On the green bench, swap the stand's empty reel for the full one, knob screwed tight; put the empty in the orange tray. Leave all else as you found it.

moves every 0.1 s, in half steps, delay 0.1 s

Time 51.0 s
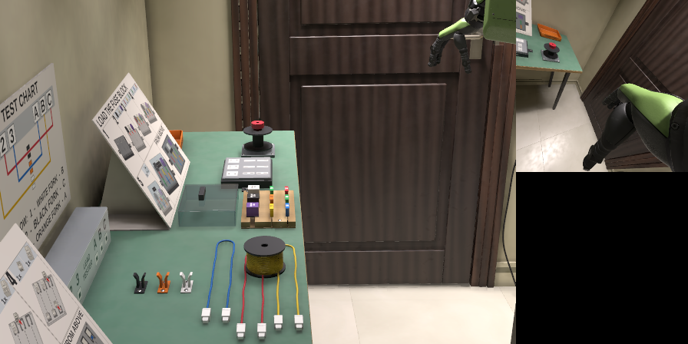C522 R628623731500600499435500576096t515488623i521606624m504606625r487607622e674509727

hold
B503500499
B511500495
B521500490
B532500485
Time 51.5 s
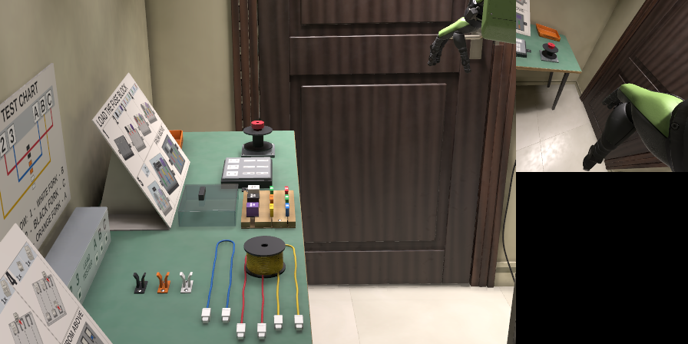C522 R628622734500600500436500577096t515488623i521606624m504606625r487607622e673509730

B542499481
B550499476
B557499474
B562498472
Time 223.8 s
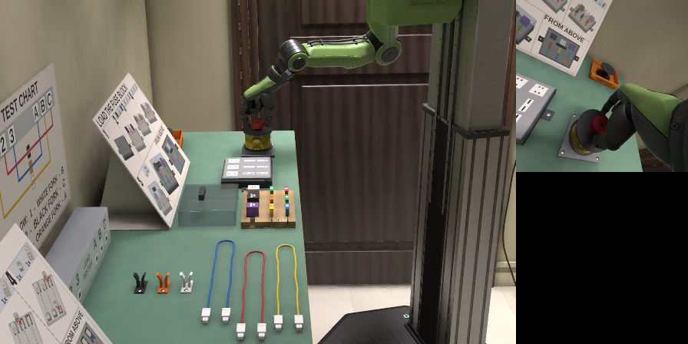C522 R496663739500600500404500526023t507520624i523572625m507545567r490542559e587615765

Rt488510500i512491500r500500502
Rt497511500i503490499m500500502
Rt507513500i495488498
Rt511514499i492486496
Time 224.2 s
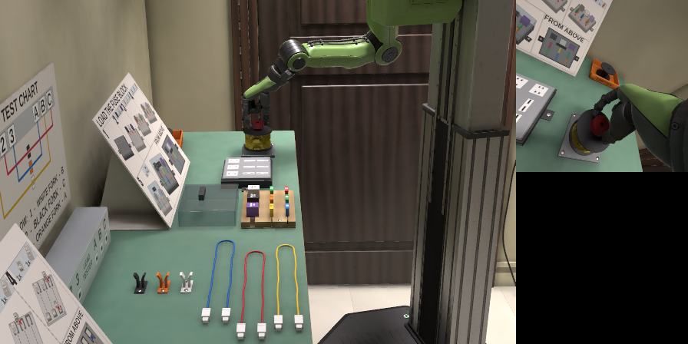C522 R496663739500600500404500526007t496531624i533561625m507545569r490542560e587615765

Rt513509500i493490497
Ri493491497r500500501
Rt513508499i492491497
Rt514509498i492491496m500500501
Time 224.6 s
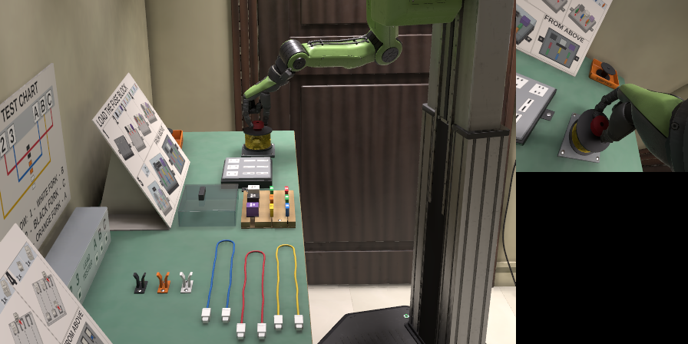C522 R496663739500600500404500526009t500529625i530562626m507545569r490542561e587615765

Rt514510497i491491496
Rt515511497i491490496
Rt514513496i491489496
Rt513514496i493487496
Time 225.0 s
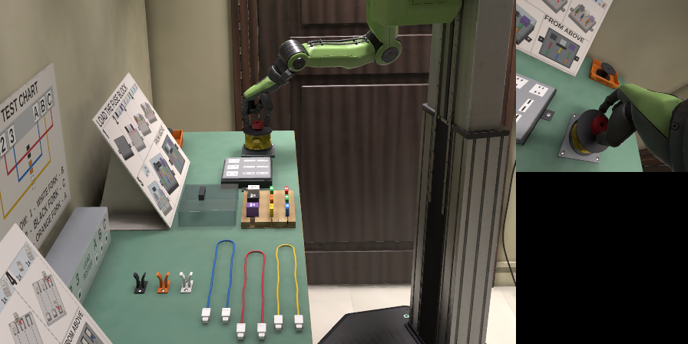C522 R496663739500600500403500526017t509524625i520568626m507545570r490542561e587615765

hold
Rt504500499i498501500
Rt501497499i499504500
Rt500496500i499505500
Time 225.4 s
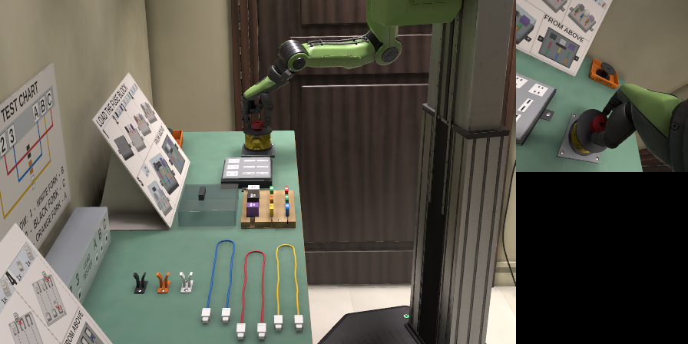C522 R496663740500600500404500526021t516522624i514571626m507545570r490542561e587615765

Rt495497500i504503500
Rt487501500i512499500
Rt482506500i518494500
Rt483510500i516491500
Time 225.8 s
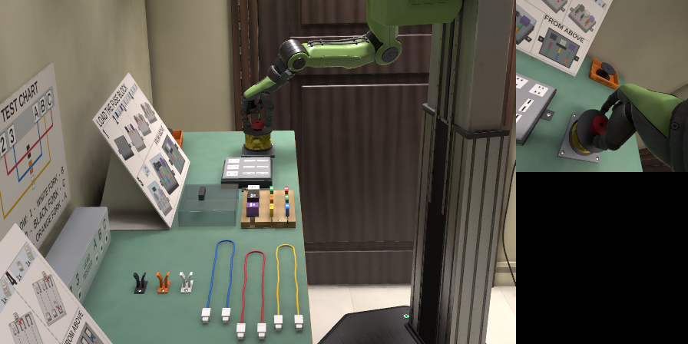C522 R496663739500600500404500526021t504522624i526571626m507545570r490542561e587615765

Rt492510500i507491499
Rt503512500i498488498
Rt510514499i492486497
Rt513509500
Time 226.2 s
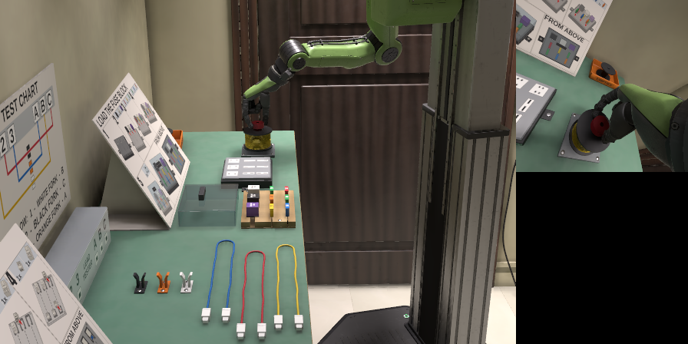C522 R496663739500600500404500526006t497531624i532560625m507545570r490542561e587615765

Ri493491497
Rt513508499
Rt513509498i492491496
Rt514510498i492491496
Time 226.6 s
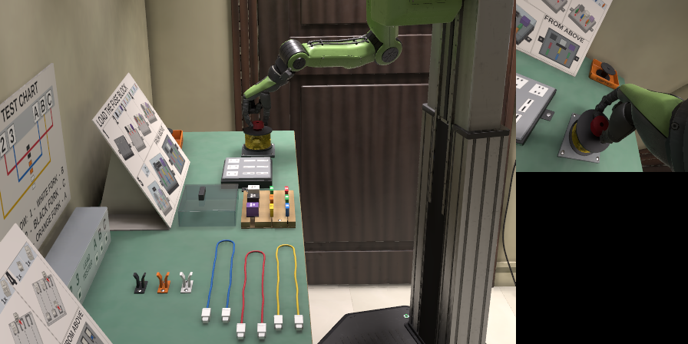C522 R496663739500600500404500526011t501528625i529563626m507545570r490542561e587615765

Rt515511497i491491496
Rt514512496i491490496
Rt513514496i492488496
Rt512515496
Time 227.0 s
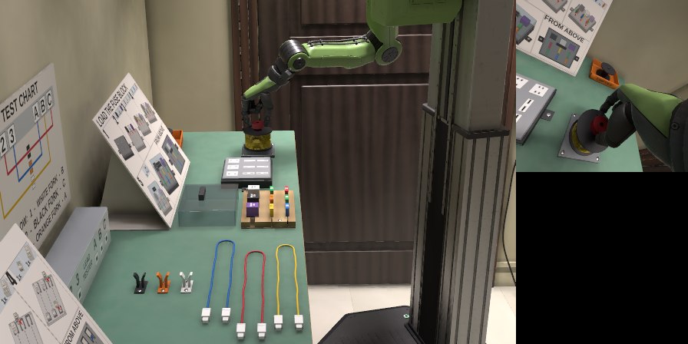C522 R496663739500600500403500526018t511524624i518568626m507545570r490542561e587615765

Rt506500500i496501500
Rt503498499i498503500
Rt503496499i499505500
Rt499497500i501503500
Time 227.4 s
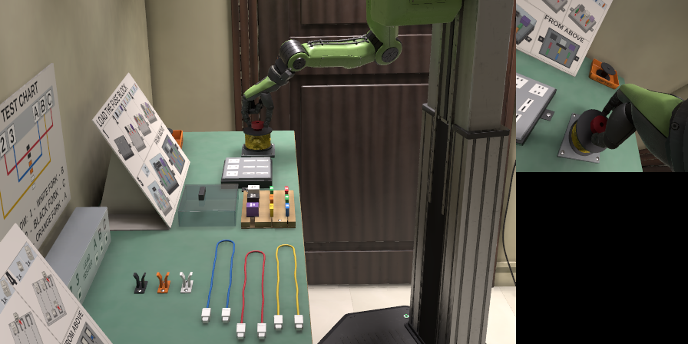C522 R496663739500600500403500526022t516521624i514572626m507545570r490542561e587615765

Rt491499500i509501500
Rt483504500i516496500
Rt481509500i518491500
Rt488510500i511491500
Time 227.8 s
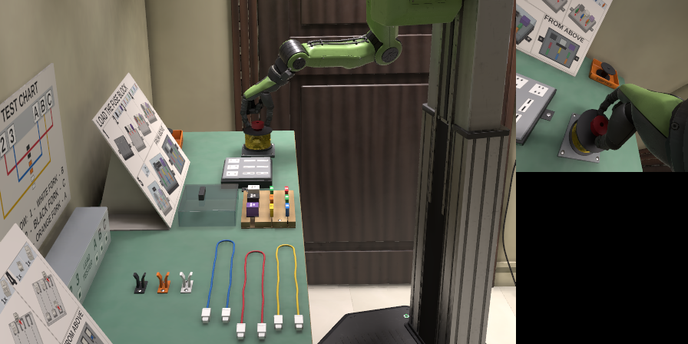C522 R496663739500600500404500526019t500523624i530569626m507545570r490542561e587615765

Rt499511500i502489499
Rt508513499i494487497
Rt511514499i491486496
Rt512509500i493490497
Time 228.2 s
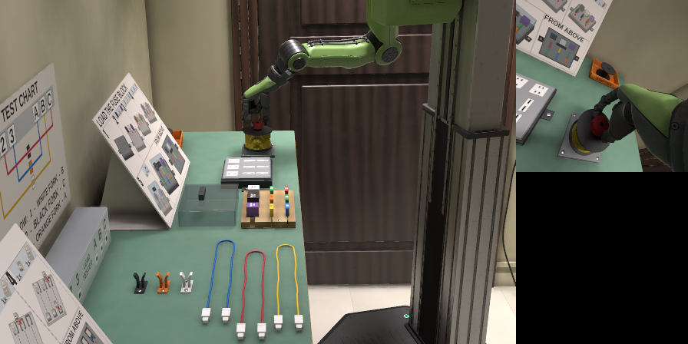C522 R496663739500600500404500526006t498531624i532561625m507545570r490542561e587615765

Rt512508500i492491497
Rt513508499i492491496
Rt515508498i492491496
Rt516509497i492491495
Rt516510497i491490496
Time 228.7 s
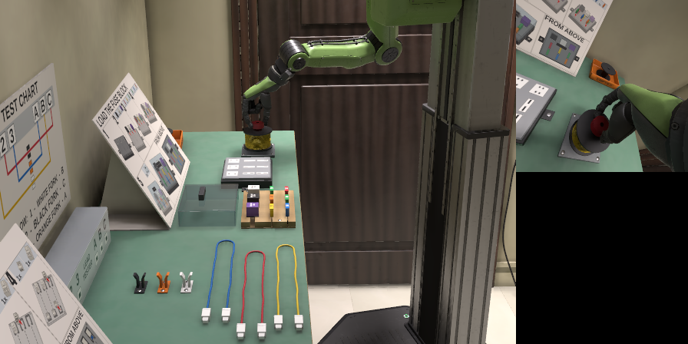C522 R496663739500600500403500526011t500528624i527564625m507545570r490542561e588615765

Rt516512497i491489496
Rt516513497i493488497
Rt516514497
Rt511498500i496503500
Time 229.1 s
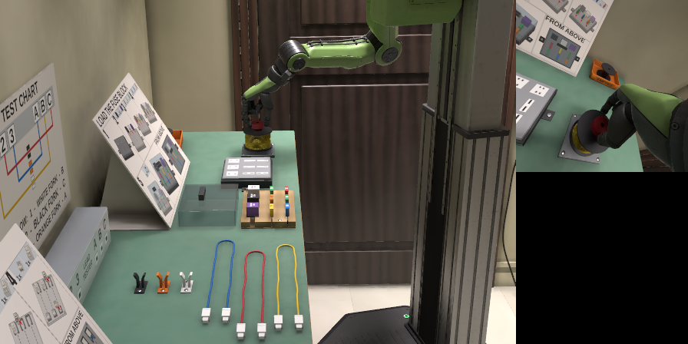C522 R495663739500600500403500526017t507525624i517568626m507545570r490542561e588615764

Rt510495500i497505500
Rt506495500i497505500
Rt496497500i505502500
Rt486502500i514498499
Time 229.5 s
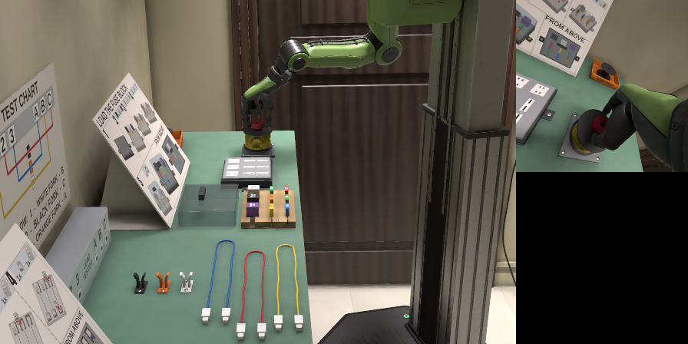C522 R496663739500600500403500526024t516520624i514573626m507545570r490542561e588615765

Rt481507500i518493499
Rt483510500i514492500
Rt494511500i505491500
Rt505513500i497488499
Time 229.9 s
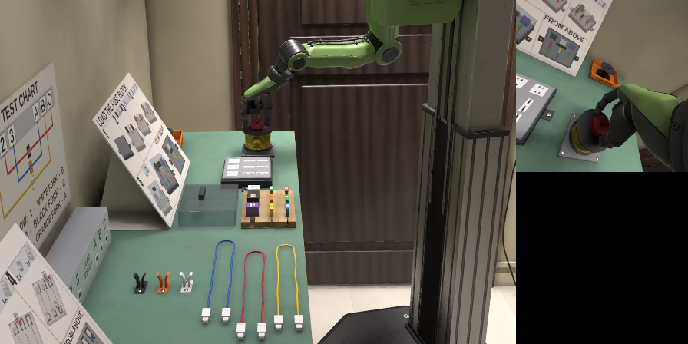C522 R496663739500600500404500526014t495527624i534566626m507545570r490542561e587615765

Rt511514499i492486496
Rt513509500i493490497
Rt512508500
Rt513508499i493491496
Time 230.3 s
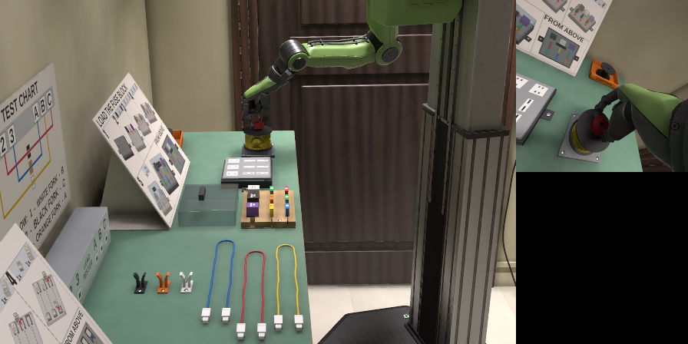C522 R496663739500600500404500526006t498531624i531561625m507545570r490542561e587615765

Rt514508498i492491496
Rt516508498i491492496
Rt518508498i491491496
Rt519509498i491491497
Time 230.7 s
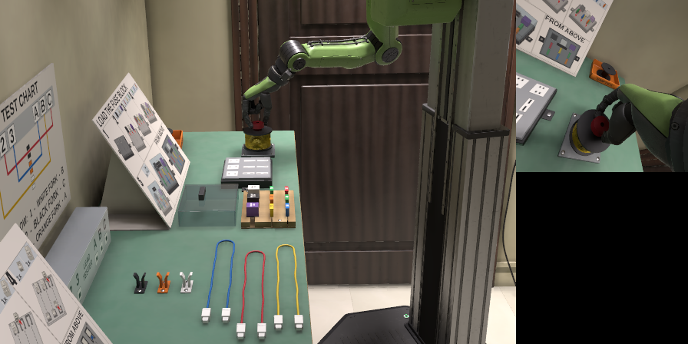C522 R496663739500600500403500526009t498530623i526564625m507545570r490542561e588615764

Rt520510498i492490497
Rt520512498
Rt516497502i494503500
Rt516495502i496505500
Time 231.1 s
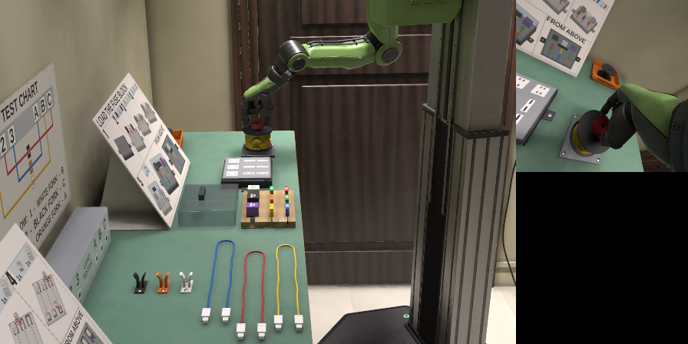C522 R495663739499600500403499525015t502526623i518567626m507545570r490542561e588615764

Rt513495501i496506500
Rt500496500i502503500
Rt489499500i510500500
Rt482505500i517495500
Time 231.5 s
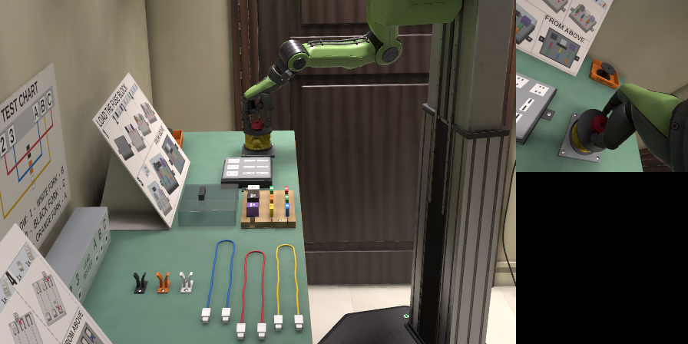C522 R496663739500600500403500526024t514520624i516574626m507545570r490542561e588615765

Rt482510500i517491500
Rt490510499i509490499
Rt501512499i500489498
Rt509513499i493487497
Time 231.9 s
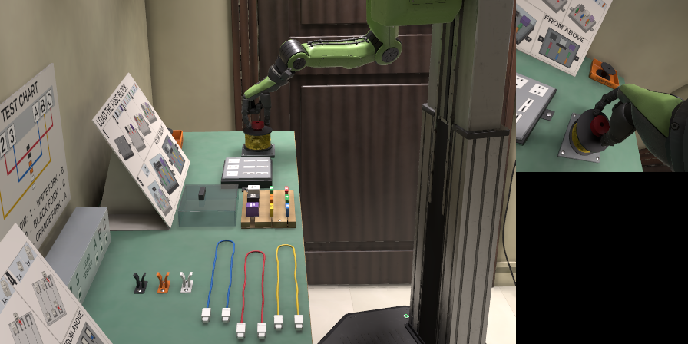C522 R496663739500600500404500526010t495529624i534564625m507545570r490542561e587615765

Rt511513499i492487496
Rt512509500i493490497
Rt513508500i493491497
Rt513508499i492491497
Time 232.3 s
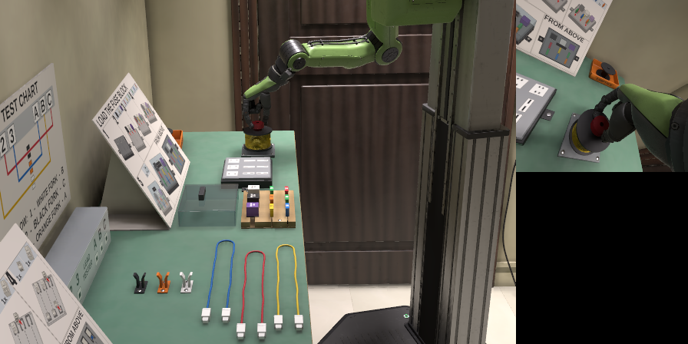C522 R496663739500600500403500526008t498530624i531561625m507545570r490542561e587615765

Rt515509498i492492496
Rt517509498i491492496
Rt518510497i491491496
Rt519511497i492490496
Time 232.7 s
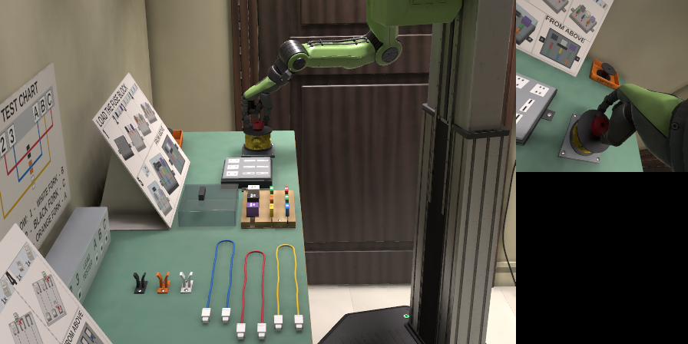C522 R495663739500600500403500526013t501527623i522566625m507545570r490542561e588615764

Ri494488497
Rt518513498
Rt514508499i497492498
Rt515499501i497500499
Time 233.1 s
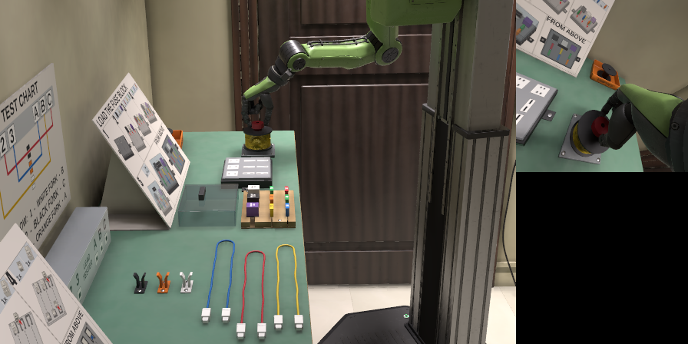C522 R495663739499600500403499525015t502526623i518567626m507545570r490542561e588615764

Rt515493502i496506500
hold
Rt502496500
Rt499499500i500501500
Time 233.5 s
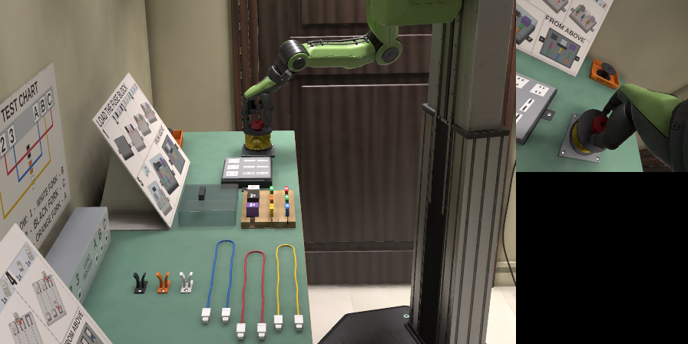C522 R496663739500600500403500526025t516519624i514573626m507545570r490542561e588615765

Ri501501500
Rt501500500i500499500
Rt500501500i500501500m500500502r500499502
Rt499500500m499499505r500499504
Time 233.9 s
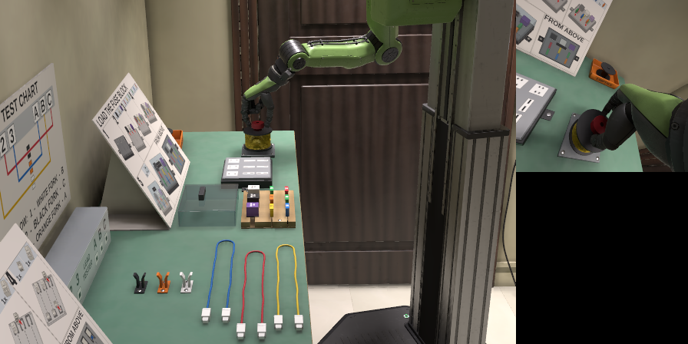C522 R496663739500600500404500526025t516519624i514573626m507544570r490541562e587615765

Rt499500500m499500502r500499504
R500494498t499493500i500506500m500500502
R500484498500502500500t500485500i501514500m500500501
R500474500500506500500t500478500i500521500
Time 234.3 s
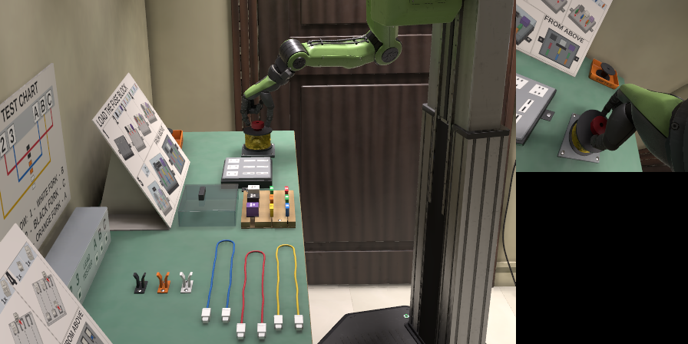C522 R496661739500600500404500527034t515513624i515581626m506544574r490541566e587615765

R500462500500508500500t500475499i500524498
R500450500500512500500t500482498i500517497
R500442502500516500500
R500436500500518500500
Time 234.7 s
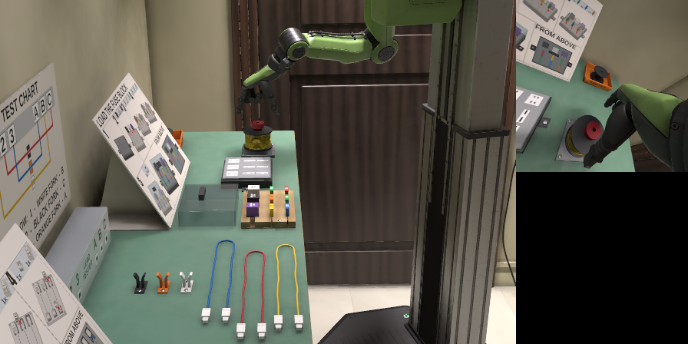C522 R496651739499600499406500535071t515489623i515605624m506544574r490541566e584614767

R500432498502518500500
R500436500501518498500
R500446500500516498500
R500458500500512500500
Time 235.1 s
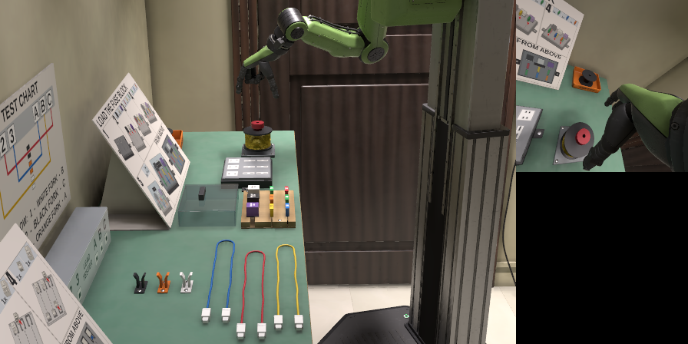C522 R496638739500600500412500547072t515488623i515606623m506544574r490541566e576614767

R500468500500510500500
R500476500
hold
hold
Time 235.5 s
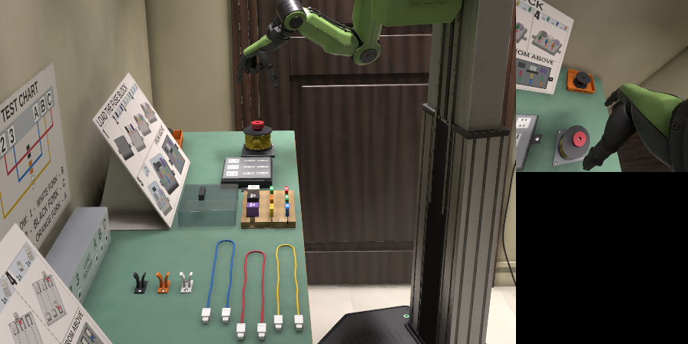C522 R496633739500600500414500551072t515488623i515606623m506544574r490541566e573615766

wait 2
R500500500500502500500
hold
R500500500500500500500
hold
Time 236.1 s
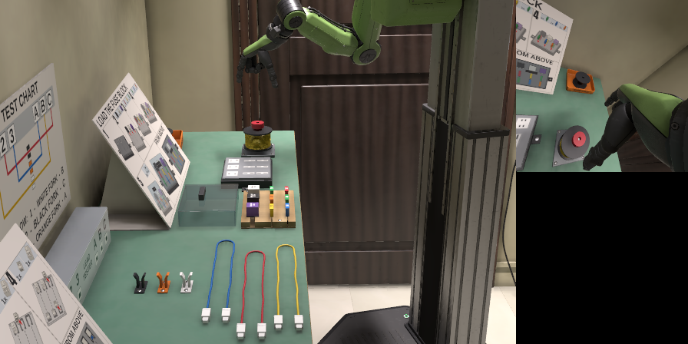C522 R496633739500600500414500552072t515488623i515606623m506544574r490541566e573615766

hold
hold
hold
hold
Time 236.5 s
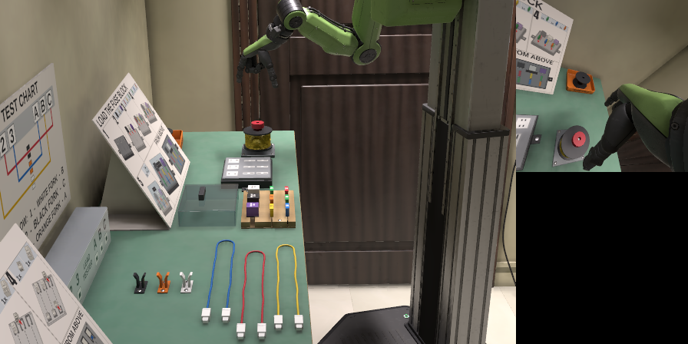C522 R496633739500600500414500552072t515488623i515606623m506544574r490541566e573615766

hold
hold
hold
hold
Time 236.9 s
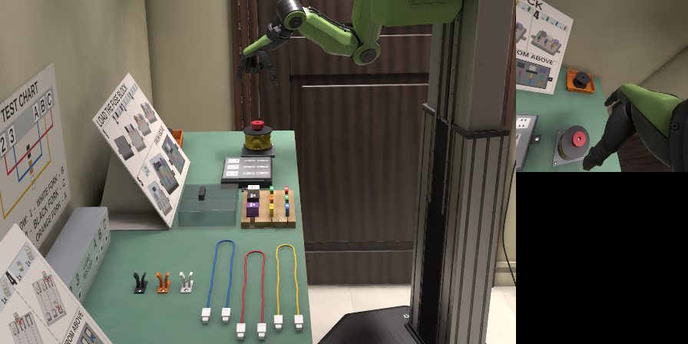C522 R496633739500600500414500552072t515488623i515606623m506544574r490541566e573615766

done
